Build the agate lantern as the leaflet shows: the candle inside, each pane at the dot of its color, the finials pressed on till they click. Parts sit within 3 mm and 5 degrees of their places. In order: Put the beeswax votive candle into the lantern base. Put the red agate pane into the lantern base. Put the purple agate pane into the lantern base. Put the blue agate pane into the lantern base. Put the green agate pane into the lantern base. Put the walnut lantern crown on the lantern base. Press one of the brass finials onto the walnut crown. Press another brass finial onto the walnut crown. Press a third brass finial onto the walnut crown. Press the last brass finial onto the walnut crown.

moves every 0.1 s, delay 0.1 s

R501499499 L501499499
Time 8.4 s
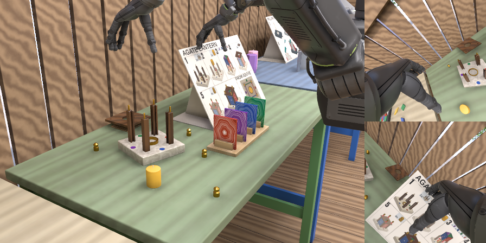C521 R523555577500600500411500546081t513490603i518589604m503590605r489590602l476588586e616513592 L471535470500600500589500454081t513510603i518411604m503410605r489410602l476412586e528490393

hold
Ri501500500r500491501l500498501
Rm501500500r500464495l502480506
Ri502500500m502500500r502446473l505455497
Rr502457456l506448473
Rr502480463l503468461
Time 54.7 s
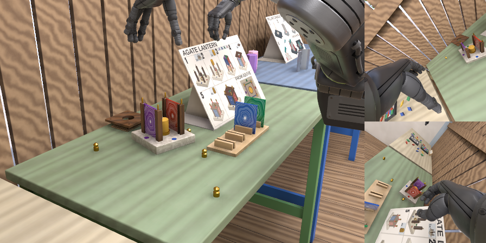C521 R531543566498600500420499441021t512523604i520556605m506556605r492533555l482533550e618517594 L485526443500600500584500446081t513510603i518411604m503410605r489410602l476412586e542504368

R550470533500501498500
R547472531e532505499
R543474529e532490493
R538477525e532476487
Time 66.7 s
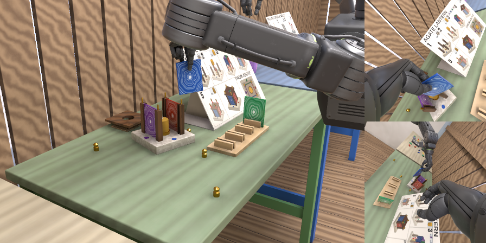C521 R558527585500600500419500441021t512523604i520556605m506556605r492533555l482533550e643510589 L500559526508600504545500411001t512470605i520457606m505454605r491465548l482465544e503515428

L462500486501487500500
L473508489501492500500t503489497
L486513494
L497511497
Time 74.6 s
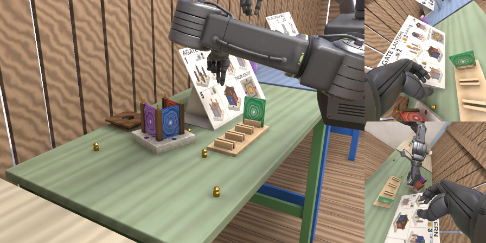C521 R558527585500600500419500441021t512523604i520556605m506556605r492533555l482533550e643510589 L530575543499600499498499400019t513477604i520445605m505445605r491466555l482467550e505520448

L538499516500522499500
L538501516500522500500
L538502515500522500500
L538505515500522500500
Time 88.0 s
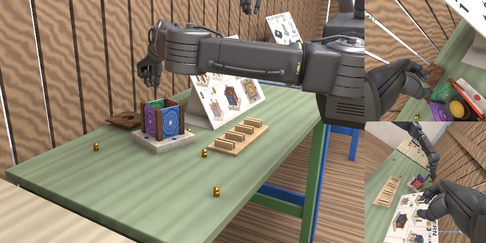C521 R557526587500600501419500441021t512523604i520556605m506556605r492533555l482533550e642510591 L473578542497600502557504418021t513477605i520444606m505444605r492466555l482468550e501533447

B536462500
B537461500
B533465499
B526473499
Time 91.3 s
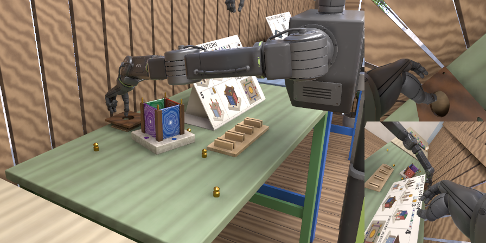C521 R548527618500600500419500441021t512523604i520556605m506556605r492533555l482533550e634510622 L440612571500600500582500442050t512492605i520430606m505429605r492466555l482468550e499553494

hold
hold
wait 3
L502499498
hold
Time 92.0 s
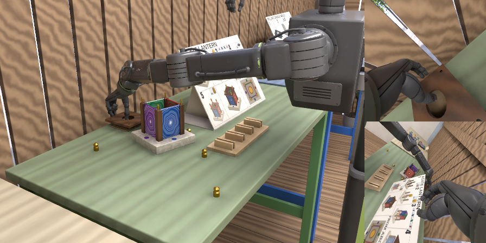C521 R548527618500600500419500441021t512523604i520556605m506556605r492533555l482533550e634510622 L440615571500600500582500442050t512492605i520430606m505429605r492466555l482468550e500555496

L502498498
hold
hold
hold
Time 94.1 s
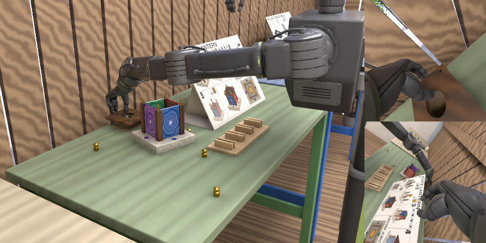C521 R548527618500600500419500441021t512523604i520556605m506556605r492533555l482533550e634510622 L440611571500600500582500442031t513483604i520439605m505439605r492466552l483467547e499553494

L503448497500506500500t501486497r500500498l500500498e492472488
L504442494500507500500e491471485
L510441489500508499500m500507498r500500498l500499498
L518444483500508499500
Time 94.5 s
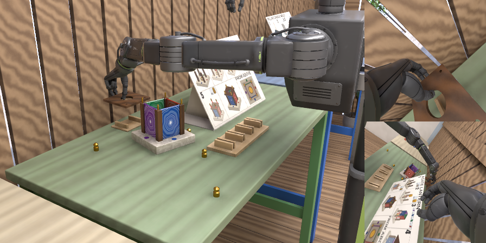C521 R548527618500600500419500441021t512523604i520556605m506556605r492533555l482533550e634510622 L441593571499600500578501437031t513483604i520439605m505439605r492466550l482467545e496543490

L528453474500508500500
L536465466500508500500r499499499l500499499
L542479460500509499500e491484443
L545490457500509499500
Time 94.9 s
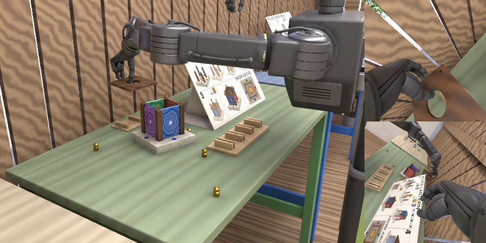C521 R548527618500600500419500441021t512523604i520556605m506556605r492533555l482533550e634510622 L451578562498600500572501430031t513483604i520439605m505439605r492466548l482466544e491534475

L546497456499509498500
L546501457499508498500r500499499l500499499
L542503461499507498500
L537506466499505499500
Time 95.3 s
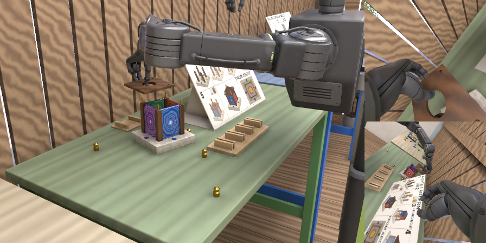C521 R548527618500600500419500441021t512523604i520556605m506556605r492533555l482533550e634510622 L466577548499600501564501423031t513483604i520439605m505439605r491465548l482465543e490532456

L526511475499503499500
L517513484e502504486
L508511492e501501493
L504505496500501499500e500501499
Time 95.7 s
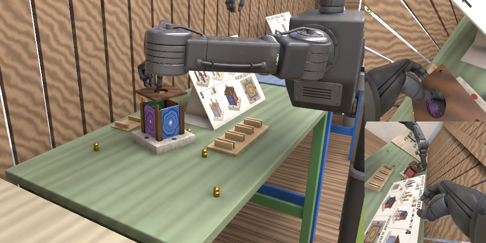C521 R548527618500600500419500441021t512523604i520556605m506556605r492533555l482533550e634510622 L475580540499600500561501421031t513483604i520439605m505439605r491465547l482465542e491533445

hold
L501499499
hold
hold
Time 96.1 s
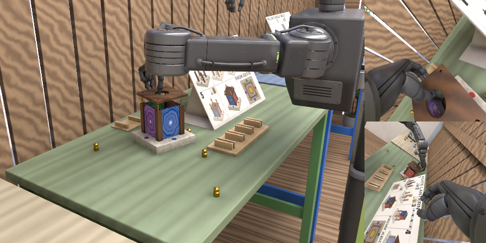C521 R548527618500600500419500441021t512523604i520556605m506556605r492533555l482533550e634510622 L475581539500600500561500421031t513483604i520439605m505439605r491465547l482465542e491533444

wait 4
L501503498498499501500
L500506498497499502500
L500507499
L500506499499499501500
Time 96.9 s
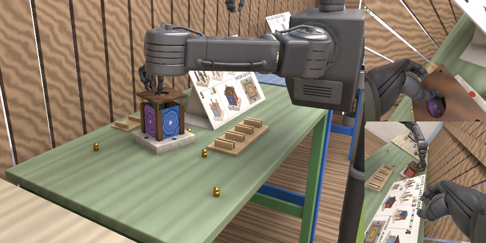C521 R548527618500600500419500441021t512523604i520556605m506556605r492533555l482533550e634510622 L475582539499600498561499421031t513483604i520439605m505439605r491465547l482465542e491534445

L501504499
L501503499
L501502499
hold
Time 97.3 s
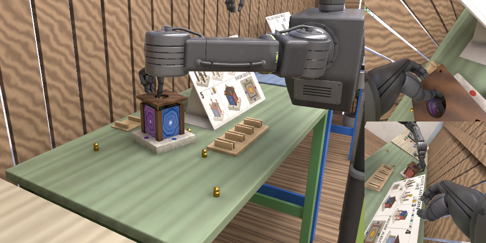C521 R548527618500600500419500441021t512523604i520556605m506556605r492533555l482533550e634510622 L475584539498600497562499422031t513483604i520439605m505439605r491465547l482465542e491534446

hold
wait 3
L501501498
L501502498
L501504499
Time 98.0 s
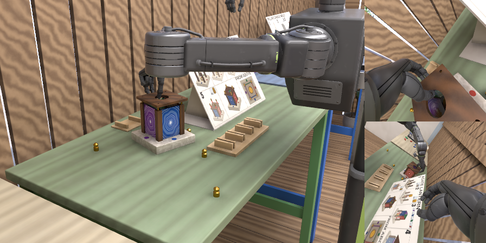C521 R548527618500600500419500441021t512523604i520556605m506556605r492533555l482533550e634510622 L475585539498600497562499422031t513483604i520439605m505439605r491465547l482465542e491535446

L500505499
L500506499
L500505499t502486497i499507499m500508498r500499500
L501504499
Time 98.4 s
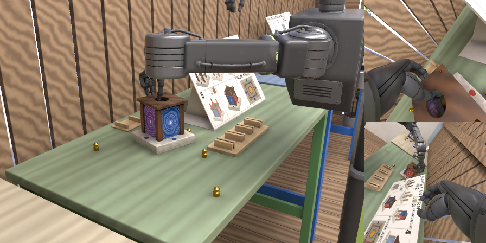C521 R548527618500600500419500441021t512523604i520556605m506556605r492533555l482533550e634510622 L475587539498600497562499422031t513483604i520439605m505439605r491465547l482465542e491536446

L501503499
hold
hold
Lt501489498i500505499m499506498
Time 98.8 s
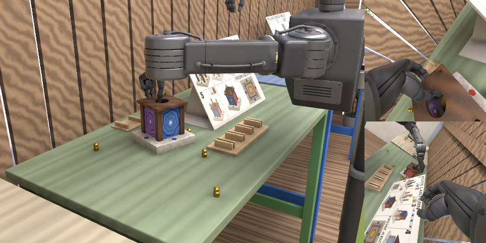C521 R548527618500600500419500441021t512523604i520556605m506556605r492533555l482533550e634510622 L475588539498600497562499422031t513483604i520439605m505439605r492464547l482465542e491536446

Lt500496500i500502500m500502500
Lt500501500i500499500m500499500
Lt500501500i500499500
Lt500502500i500498500m500498500
L501499498t500502500i500497500m500498500
Lt500505500i500494500m500494500r500501501l500501501
Li500494500r500500503l501502502
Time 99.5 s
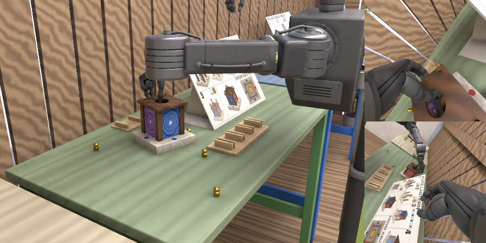C521 R548527618500600500419500441021t512523604i520556605m506556605r492533555l482533550e634510622 L475588539498600497562499422037t513486605i520437606m505437605r492464547l482465542e491536446

Lr500501503l500501503
Lt500501500r500502504l501502504
Lr500501505l500501505
Lr500501504
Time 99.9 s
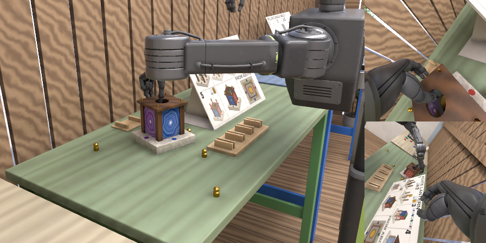C521 R548527618500600500419500441021t512523604i520556605m506556605r492533555l482533550e634510622 L475588539498600497562499422046t513490605i520431606m505432605r492465551l482466546e491536446

L500499499r500500503
L500498499l500500501
L501496499
L501488499
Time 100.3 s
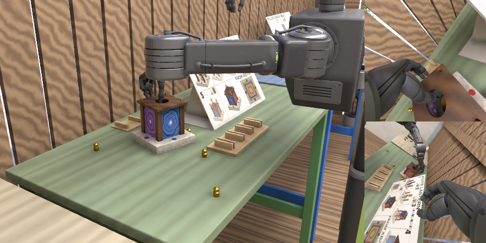C521 R548527618500600500419500441021t512523604i520556605m506556605r492533555l482533550e634510622 L475588539498600497562499422046t513490605i520431606m505432605r492466555l482467549e491536446

L499480498
L487477491
L472480483
L457489475e504496483
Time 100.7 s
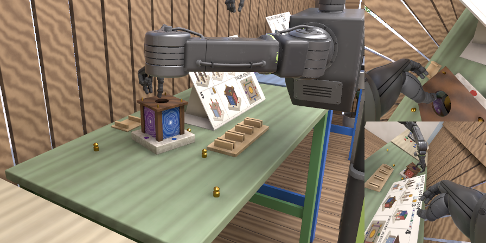C521 R548527618500600500419500441021t512523604i520556605m506556605r492533555l482533550e634510622 L474582538498600497562499422046t513490605i520431606m505432605r492466555l482467550e491534445

L448498470501501499500e504500483
L444505467
L443509466
L444514467501500500500
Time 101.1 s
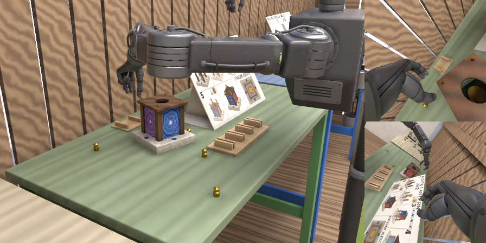C521 R548527618500600500419500441021t512523604i520556605m506556605r492533555l482533550e634510622 L458581529499600498561499421046t513490605i520431606m505432605r492466555l482467550e492534439

L446520468
L452531472501500500500
L461542477
L473548484501500501500
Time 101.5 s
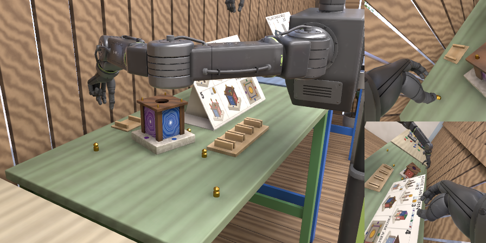C521 R548527618500600500419500441021t512523604i520556605m506556605r492533555l482533550e634510622 L438587519500600499561499421046t513490605i520431606m505432605r492466555l482467550e493539437

L485548490501500501500e500521507
L494541495e499517508
L499531498e500512506
L501519499
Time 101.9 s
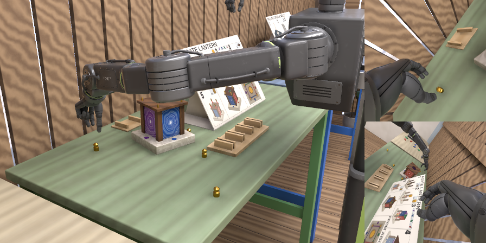C521 R548527618500600500419500441021t512523604i520556605m506556605r492533555l482533550e634510622 L431603514500600500561500421046t513490605i520431606m505432605r492466555l482467550e492546440

hold
hold
hold
hold
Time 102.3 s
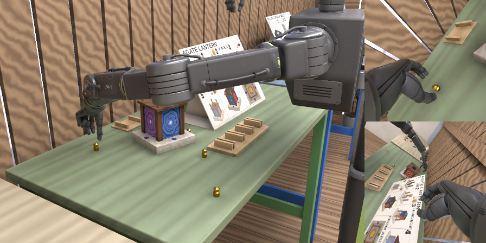C521 R548527618500600500419500441021t512523604i520556605m506556605r492533555l482533550e634510622 L431608514500600500561500421046t513490605i520431606m505432605r492466555l482467550e492548440

hold
hold
L500500500
hold
hold
L501499500
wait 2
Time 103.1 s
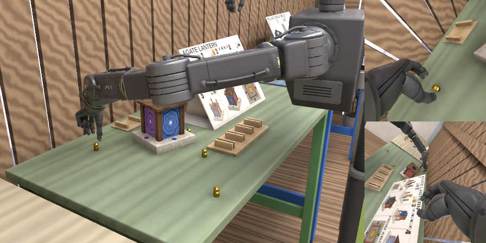C521 R548527618500600500419500441021t512523604i520556605m506556605r492533555l482533550e634510622 L431609514500600500561500421046t513490605i520431606m505432605r492466555l482467550e492548441

L501509499t500497500i500503500m500503500
L500519499t500495500i500505500m500505500
L500524499m500505500
L500521500t500495500i500505500m500505500
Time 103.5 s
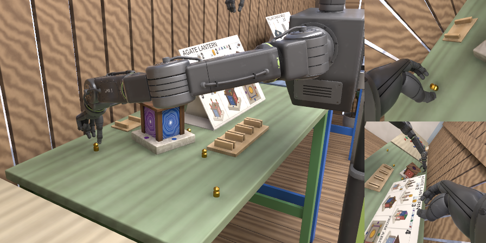C521 R548527618500600500419500441021t512523604i520556605m506556605r492533555l482533550e634510622 L430612514500600500561500421040t513487605i520434606m505435605r492466555l482467550e492549442

L501514500t500496500i500506500m500505500
Lt500496500
Lm500501500
Lt500493499i499504499m500504499r500500499l501500499
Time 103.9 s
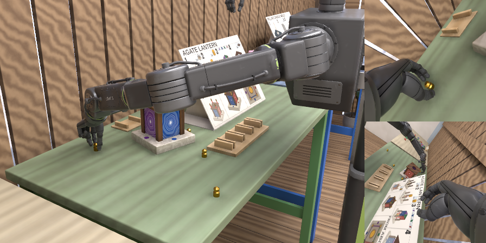C521 R548527618500600500419500441021t512523604i520556605m506556605r492533555l482533550e634510622 L430617515500600500561500421029t513482605i520441606m505440605r492466555l482467550e493552443

Lt500499500i500501500m500501500r500500501l501500500
L501499499t500498500i500503500m500502500
Lt500497500i500504500m500504500r500500501l500500501
Lt500496500i500505500
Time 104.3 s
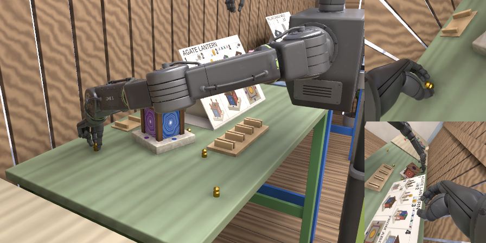C521 R548527618500600500419500441021t512523604i520556605m506556605r492533555l482533550e634510622 L430617515500600500561500421024t513479604i520443605m505442605r492466556l482467550e493553443

Lt500495500i500505500m500505500
Lt500496500i500505500m500504500
Lt500496500i500505500m500504500
Lt500496500i500506500m500504500
